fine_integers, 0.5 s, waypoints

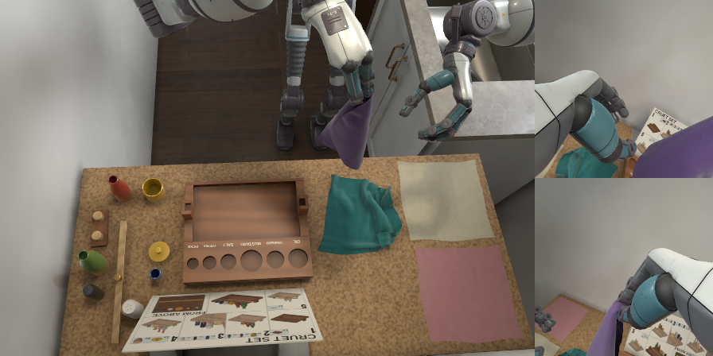R 767 -100 593, 22 38 -90, 96 10 27, 0, tips 19 46 153, 30 60 154, 6 62 154. L 731 68 425, 43 -76 -48, -87 -49 -1, 42, tips 22 -27 153, 30 -90 155, 6 -89 155. Base. Camera 1215 -303 1214, -40 4 -91, 3 100 3
76697,-9983,59314,-19323,-22655,-6804,0,1854,4607,15343,2958,5959,15375,585,6163,15359,73115,6790,42550,20145,-11830,12008,4198,2154,-2695,15318,3008,-8963,15459,560,-8903,15459,0,0,0

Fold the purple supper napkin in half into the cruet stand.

76681,-10008,59309,-19324,-22655,-6803,0,2226,5982,14954,2907,5297,15121,602,5983,15286,73113,6776,42542,20144,-11830,12009,4198,2147,-2706,15318,3010,-8966,15457,560,-8907,15455,11,0,0
